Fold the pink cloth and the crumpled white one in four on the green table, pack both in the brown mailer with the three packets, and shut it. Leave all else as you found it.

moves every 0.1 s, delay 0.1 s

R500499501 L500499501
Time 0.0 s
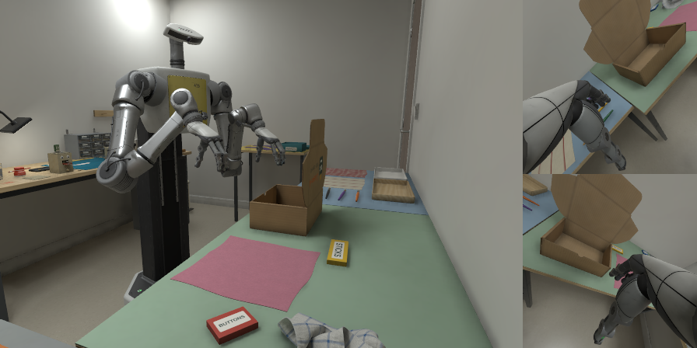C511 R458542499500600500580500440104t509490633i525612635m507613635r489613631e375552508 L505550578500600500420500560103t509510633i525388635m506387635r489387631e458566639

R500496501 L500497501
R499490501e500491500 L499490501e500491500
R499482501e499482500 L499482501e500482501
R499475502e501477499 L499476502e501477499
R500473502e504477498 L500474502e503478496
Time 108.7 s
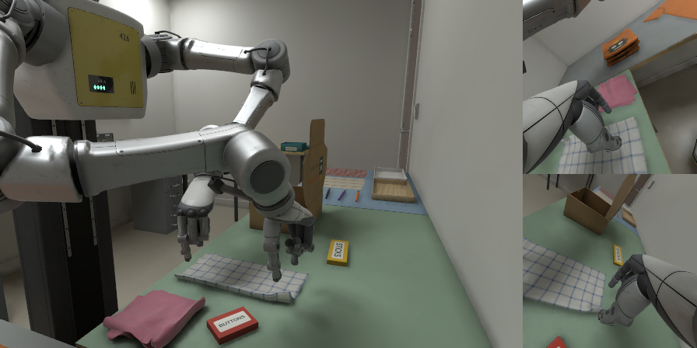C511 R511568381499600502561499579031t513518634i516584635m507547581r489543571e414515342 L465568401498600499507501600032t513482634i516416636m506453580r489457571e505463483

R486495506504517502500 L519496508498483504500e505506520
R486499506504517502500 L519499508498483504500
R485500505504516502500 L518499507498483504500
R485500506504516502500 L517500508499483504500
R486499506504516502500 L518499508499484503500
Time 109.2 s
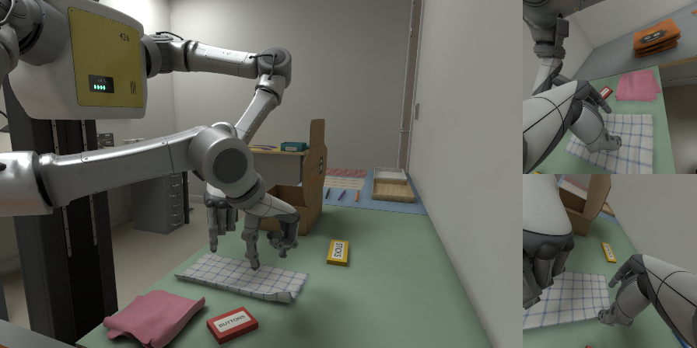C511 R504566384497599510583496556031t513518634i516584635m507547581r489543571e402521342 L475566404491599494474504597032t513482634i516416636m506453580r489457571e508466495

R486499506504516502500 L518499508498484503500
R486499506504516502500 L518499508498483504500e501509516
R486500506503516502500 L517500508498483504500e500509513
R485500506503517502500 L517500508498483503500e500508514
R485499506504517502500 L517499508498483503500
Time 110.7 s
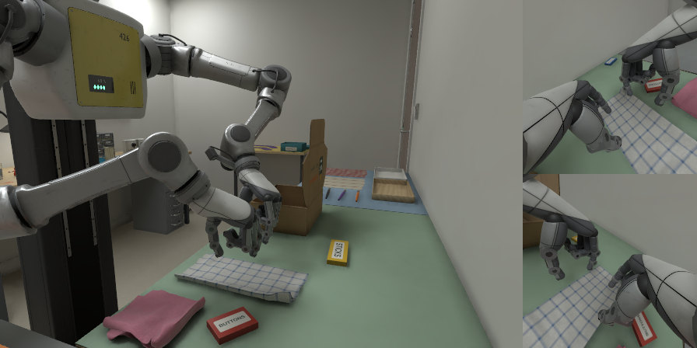C511 R488566390502597526600500494031t513518634i516584635m507547581r489543571e379540359 L496566412484597479420500560032t513482634i516416636m506453580r489457571e508476513

R495530500 L498530499500503500500e493524497
R495532500500502500500 L498532499e491527497
R497527500500502500500 L498526500500501500500e492522497
R498518500 L499517501e495514499
R499508500 L499509501e497508499
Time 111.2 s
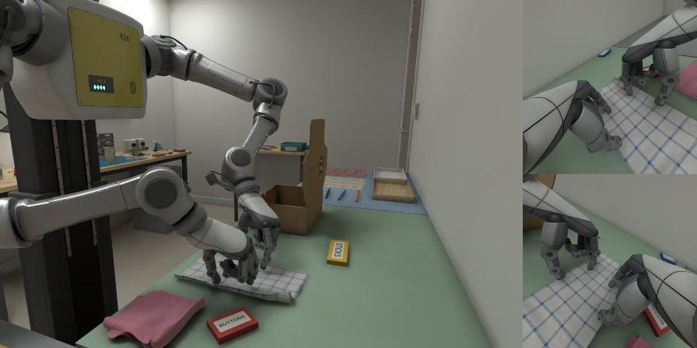C511 R486581390502597526600500491031t513518634i516584635m507547581r489543571e374543364 L495581411483597480422500563032t513482634i516416636m506453580r489457571e505487511

R499502501
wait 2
Rt500501500i500498500 Lt500499500i500503500
Rt500504500i500495500 Lt501496500i500506500
hold
Rt501504500i500495500 Li500506500
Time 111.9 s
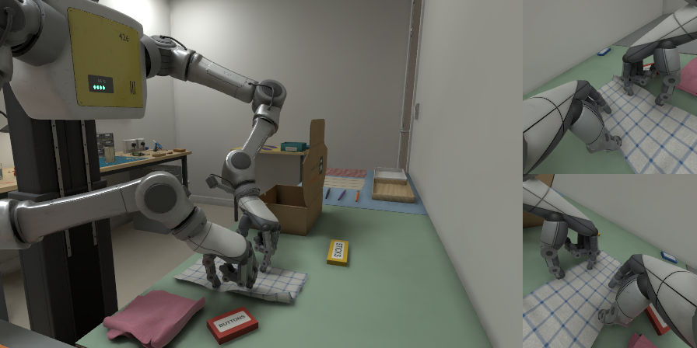C511 R486582390502597526600500491030t513518634i516583635m507547581r489543571e373543364 L495582411483597480422499563031t513482634i516417636m506453580r489457571e504488510

Rt501505500i500495500 Lt501496500i500506500
R500501500i500495500 Li500507500
Rt501505500i500495500 Lt501495500i500507499
Rt501506500i500495500 Li500508499
Rt501507500i500494500 Lt501494500i500507499
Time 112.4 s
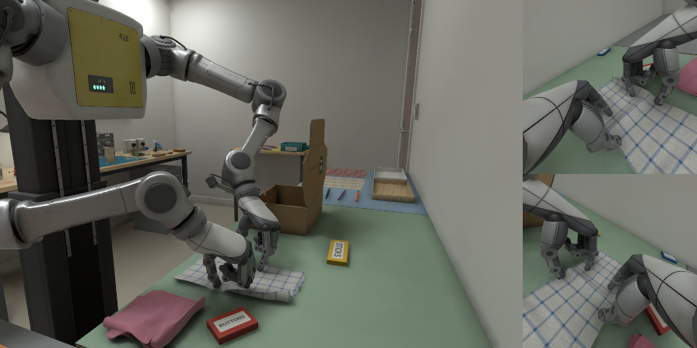C511 R486582390502597526600500491026t513520635i516577636m507547580r489543571e374543364 L495582411483597480422499563026t513481634i517424636m506453580r489457571e504488510

Ri500494500
Rt501507500i500494500 Lt500498500i499505500
Rt501508499i500494499 L500502500
Rt501508499i500493499 Li500504500
Rt501508499i500494499 Li500506500
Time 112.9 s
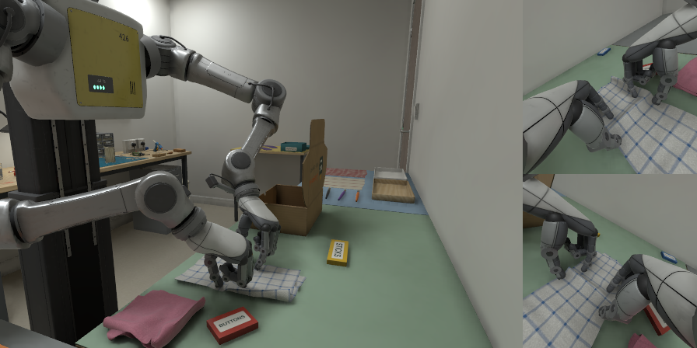C511 R486582390502597526600500491018t514525635i517570636m507547580r489543571e374543364 L495582411483597480422499563022t513481635i516432636m507453580r489457571e504488510

Li501506500
Rt501506500i500496500 Li501506500
Rt501506500 Li501507500
Rt501506500i500496501 Li501507500
Rt501508499i500496500 Li501508499
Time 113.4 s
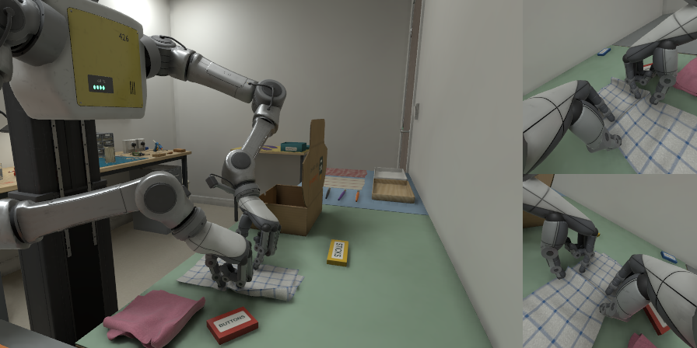C511 R486582390502597526600500491010t515529635i517564635m507547580r489543571e374543364 L495582411483597480422499563020t513481635i517438637m506453580r489457571e504488510

Rt502509499i501494500 Li501509498
Rt501507499i501493499 Lt502486498i502513496
Rt501505500i501493499 Lt503468492i505526487m500500497r500500497
Rt501504500i501493499 Lt506453483i508537476
Rt501505500i501494499 Lt505457481i508535474m500500497r500500497
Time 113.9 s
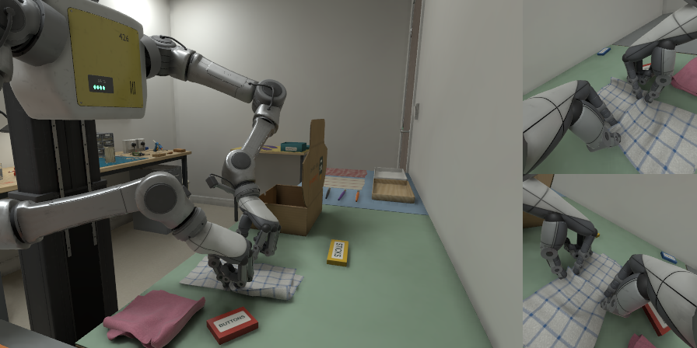C511 R486582390503597526600500491000t516538634i518558636m507547580r489543571e373543364 L495582412483597480422499563001t515471633i520454632m506453579r489457571e504488510

Rt501506500 Lt505457481m500500497r500500497
Rt500503499i500498499 Lt505456480i508535473m500500497r500500497
Rt502521492i503480492m500500498r500501498 Lt506456480m500500497r500500497
Rt505537482i508464480m500500496r500500497 Lt506455479m500500497r500499497
Rt507546473i510456470r500500497 Lt506455479m500500497r500499497
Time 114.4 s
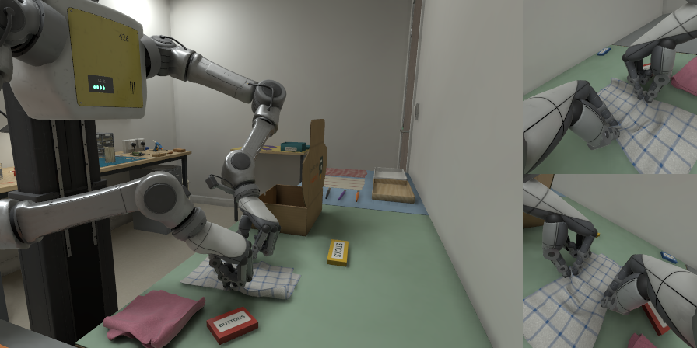C511 R486582390502597526600500491000t517539635i518556636m507547580r489543571e373543364 L495583411483597480422499563000t515469633i520454633m506453575r489457566e504488510

Rt507546474i509457470m500500497r500500497 Lt506455479m500500497r500499497
Rt507546474m500500497r500500497 Lt506455479m500500497
R499501500t507545474m500500497r500500497 Lt506455479m500500497r500499498
Rt506544474m500500497r500500497 Lt506455478m500499497
Rt506544474m500500497r500501497 Lt506455478r500498499
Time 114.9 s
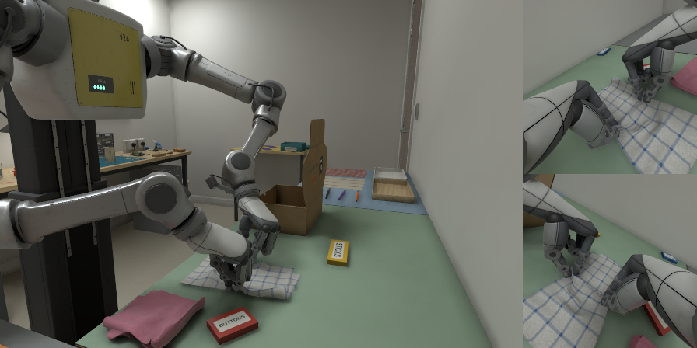C511 R486582390503597526600500491000t517542634i518555636m507547574r489544566e373543365 L495583412483597480422499563000t516468633i520453633m507453569r489455561e504488511

Rt506544474m500500497r500501497 Lt506455478
Rt506544474m500500497 Lt506455478
Rt506544474m500500497r500501498 Lt506455478
Rt506544474m500501497 Lt506455478
Rt506544474r500501499 Lt506455478
